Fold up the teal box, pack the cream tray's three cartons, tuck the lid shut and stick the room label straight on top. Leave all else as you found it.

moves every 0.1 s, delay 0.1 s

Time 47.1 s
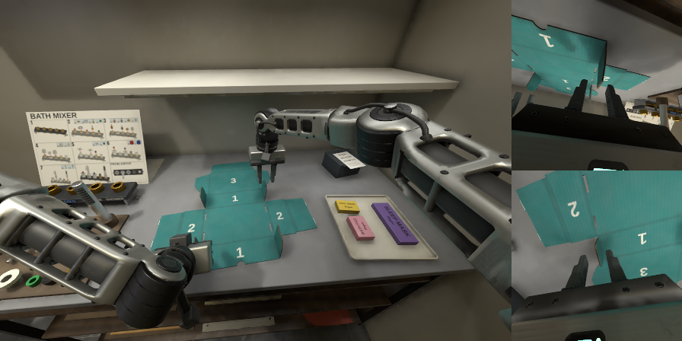C538 R508603359501600493401500486034e552533309 L461607301489574566401500483034e404535281 E492538

L500513501
hold
hold
L500500499500500500466
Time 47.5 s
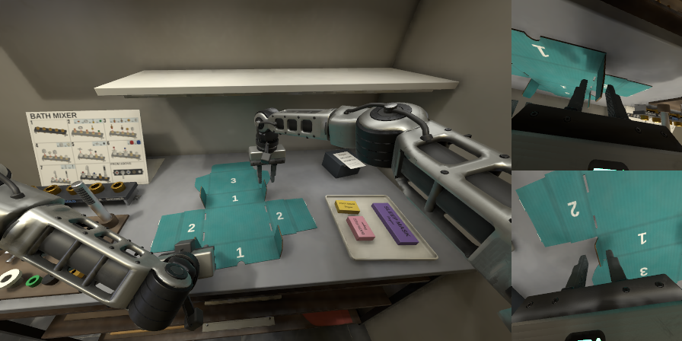C538 R508603359501600493401500486034e552533309 L461613302489574566401500483034e405539281 E492538

hold
L500500500
hold
L500500501499500500500
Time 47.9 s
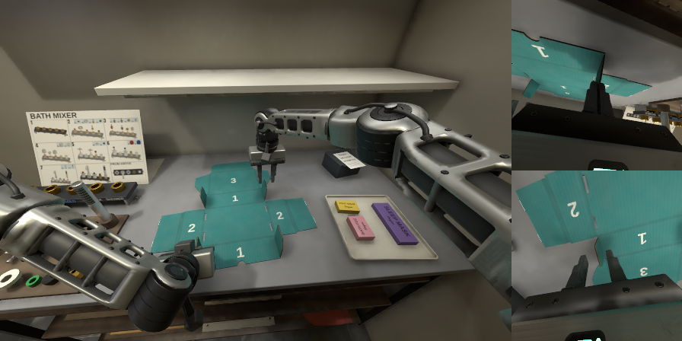C538 R508603359501600493401500486034e552533309 L461613301489574566401500483002e405539281 E492538

L499499504492500499500
L499497507485501498500
L498497508482501498500
L499497508481501497500
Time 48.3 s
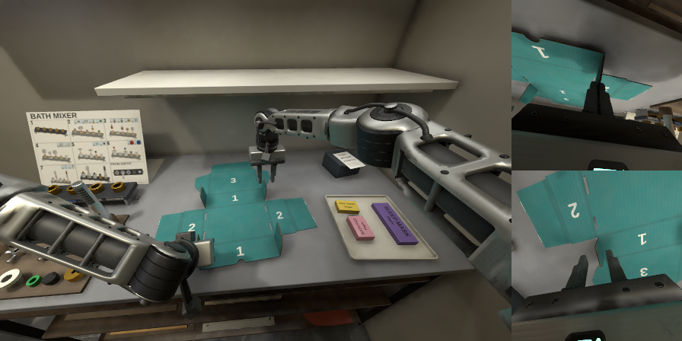C538 R508603359501600493401500486034e552533309 L460612303491583555401499484002e402534280 E492538

L499497509481500497500
R500502500 L499498509481500497500e498484497
R500510500 L499499509481501497500
R500520500 L499499509480501497500
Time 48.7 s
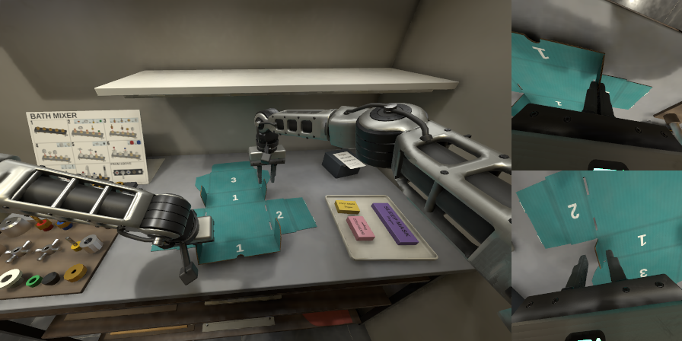C538 R508604359501600493401500486034e552533309 L460610307495595531401499485002e399527277 E492538

R500525500 L500500508480500497500
R500523500500500500466 L500500508480500497500
R501514500 L499502508480500497500
R500505500 L499503508481500497500
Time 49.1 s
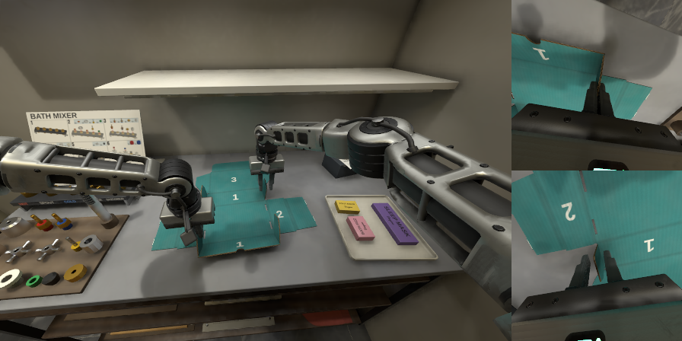C538 R508613359501600493401500486011e550538308 L459610311499600503401500485002e401526278 E492538

L498503507481500498500
L499504507480501498500
L499505507481500497500
R501501501502500500500 L498506507481500497500
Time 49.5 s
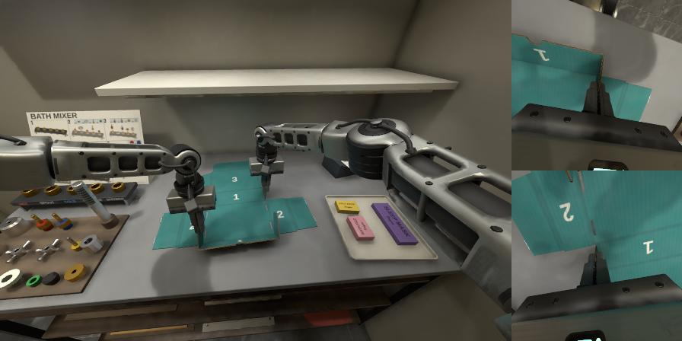C538 R508614359501600493401500485002e550539308 L459610315503597475401500486002e406531283 E492538

R502500499507500501500 L498507507481500498500
R502499497513501501500 L499508506481500498500
R502498495517501502500 L499509506482501498500
R502498494518500502500 L499510504483501499532
